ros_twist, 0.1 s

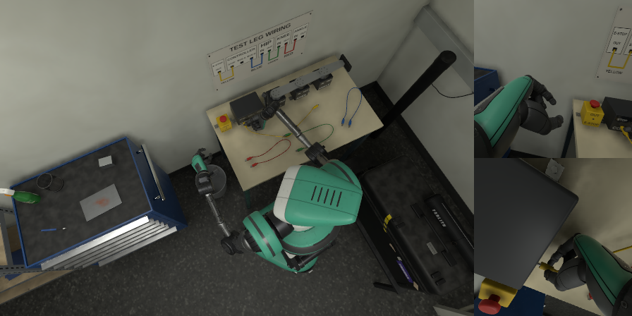R 608 -89 46, 30 89 -35, -11 -33 -94, 1, tips 16 35 124, 17 57 125, 7 45 63, -10 43 56, -22 42 51. L 533 198 205, 45 -63 -64, -89 -32 -31, 12, tips 15 -28 125, 15 -66 125, 6 -44 74, -10 -40 66, -22 -39 59. Base. Camera -21 272 1620, 30 -12 -95, -54 -84 -6

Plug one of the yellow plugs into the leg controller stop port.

right_twist: {linear: {x: 0.023, y: -0.005, z: 0.007}, angular: {x: 0.00, y: 0.00, z: 0.00}}
right_gripper: {position: 0.000}
right_thumb: {thumb_x: 0.000, thumb_y: 0.000, thumb_z: 0.000}
right_index: {index_x: 0.000, index_y: 0.000, index_z: 0.000}
right_middle: {middle_x: 0.000, middle_y: 0.000, middle_z: 0.000}
right_ring: {ring_x: 0.000, ring_y: 0.000, ring_z: 0.000}
right_little: {little_x: 0.000, little_y: 0.000, little_z: 0.000}
left_twist: {linear: {x: 0.000, y: 0.000, z: 0.000}, angular: {x: 0.00, y: 0.00, z: 0.00}}
left_gripper: {position: 0.012}
left_thumb: {thumb_x: 0.000, thumb_y: 0.000, thumb_z: 0.000}
left_index: {index_x: 0.000, index_y: 0.000, index_z: 0.000}
left_middle: {middle_x: 0.000, middle_y: 0.000, middle_z: 0.000}
left_ring: {ring_x: 0.000, ring_y: 0.000, ring_z: 0.000}
left_little: {little_x: 0.000, little_y: 0.000, little_z: 0.000}
cmd_vel: {linear: {x: 0.000, y: 0.000}, angular: {z: 0.00}}
